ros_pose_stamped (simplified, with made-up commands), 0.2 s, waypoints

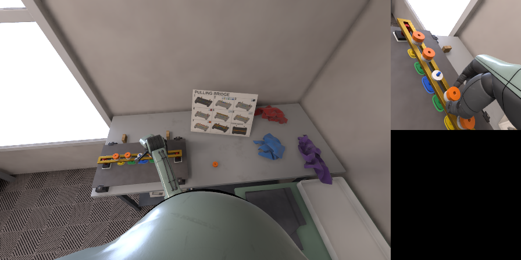R 512 346 131, 1 0 -100, 70 72 0, 22, tips 20 27 148, 20 85 150, 8 52 90, -13 48 80. Base. Head 10 53. Camera 103 13 948, 60 10 -80, 17 -98 0
pose: {position: {x: 0.5118, y: 0.3460, z: 0.1309}, orientation: {x: 0.377, y: 0.926, z: 0.000, w: 0.003}}
gripper: {position: 0.0222}
thumb: {thumb_x: 0.0195, thumb_y: 0.0275, thumb_z: 0.1482}
index: {index_x: 0.0197, index_y: 0.0852, index_z: 0.1505}
middle: {middle_x: 0.0083, middle_y: 0.0524, middle_z: 0.0895}
ring: {ring_x: -0.0133, ring_y: 0.0484, ring_z: 0.0799}
base: {forward: 0.0000, left: 0.0000, turn_left: 0.000}
head: {pan: 0.174, tilt: 0.921}

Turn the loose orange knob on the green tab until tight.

pose: {position: {x: 0.5130, y: 0.3466, z: 0.1314}, orientation: {x: 0.255, y: 0.967, z: 0.001, w: 0.000}}
gripper: {position: 0.0219}
thumb: {thumb_x: 0.0192, thumb_y: 0.0276, thumb_z: 0.1482}
index: {index_x: 0.0197, index_y: 0.0848, index_z: 0.1505}
middle: {middle_x: 0.0082, middle_y: 0.0518, middle_z: 0.0888}
ring: {ring_x: -0.0133, ring_y: 0.0484, ring_z: 0.0793}
head: {pan: 0.172, tilt: 0.921}
